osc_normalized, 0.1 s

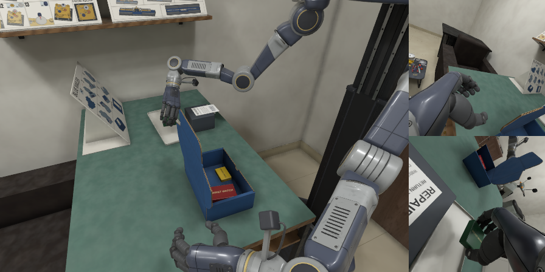R 567 -388 875, 41 -4 -91, 10 100 0, 52, tips 16 14 124, 21 81 125, 4 81 125, -13 76 122, -27 76 109. L 654 205 943, -4 -90 -43, -100 5 0, 48, tips 15 -15 124, 21 -78 126, 4 -78 125, -13 -79 121, -28 -81 109. Base. Camera 732 482 1387, -29 -77 -57, -93 37 -2

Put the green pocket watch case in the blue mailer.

[-0.071, 0.138, 0.033, -0.002, -0.002, 0.011, 0.22, -0.001, -0.027, 0.006, -0.003, 0.015, 0.000, 0.000, 0.009, 0.000, 0.000, 0.000, 0.000, 0.000, 0.000, 0.000, 0.000, 0.000, 0.000, 0.000, 0.000, 0.000, 0.00, 0.000, 0.000, 0.000, 0.000, 0.000, 0.000, 0.000, 0.000, 0.000, 0.000, 0.000, 0.000, 0.000, 0.000, 0.000, 0.000, 0.000, 0.000]
